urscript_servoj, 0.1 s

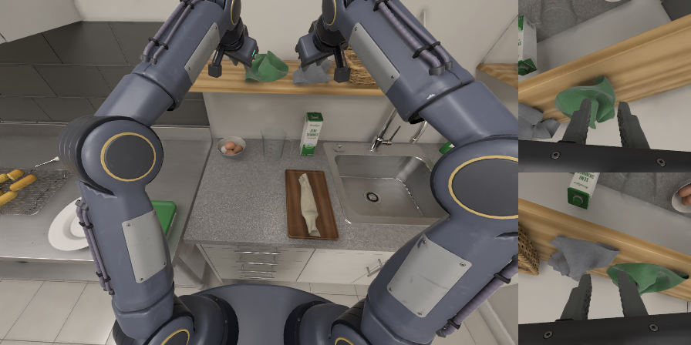R joints -28 26 3 52 -38 66 1, 624 -110 512, 76 4 -65, -29 91 -28, 30. L joints -30 35 -5 41 -29 66 -7, 662 87 496, 73 -7 -67, 34 90 28, 30. Torso joints 592. Base. Head 3 48. Camera 52 4 694, 67 3 -74, 5 -100 0
servoj([-0.4882, 0.4479, 0.0588, 0.9064, -0.6696, 1.1477, 0.0104]) # right
rq_move(184) # right
servoj([-0.5312, 0.6054, -0.0893, 0.7141, -0.4976, 1.1605, -0.1212]) # left
rq_move(184) # left
set_torso([0.592])
set_base([0.000, 0.000, 0.0000])
set_head([0.0519, 0.8351])

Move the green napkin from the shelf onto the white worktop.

servoj([-0.5023, 0.4480, 0.0258, 0.9230, -0.6707, 1.1365, 0.1855]) # right
rq_move(182) # right
servoj([-0.5181, 0.6508, -0.1097, 0.6764, -0.4704, 1.1538, 0.0266]) # left
set_base([0.000, 0.000, -0.0001])
